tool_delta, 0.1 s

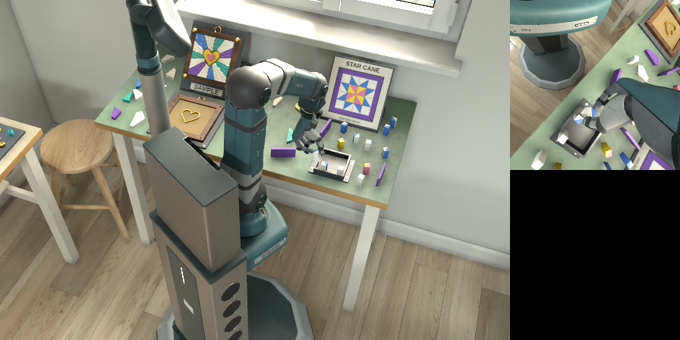R 182 1248 1170, 56 80 -22, -74 60 29, 0, tips 17 35 124, 18 59 109, 6 40 64. Base. Camera 2108, 0 75 66, 100 0 0

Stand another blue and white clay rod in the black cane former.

R499496502500499499499t500505499i500497499m500501501
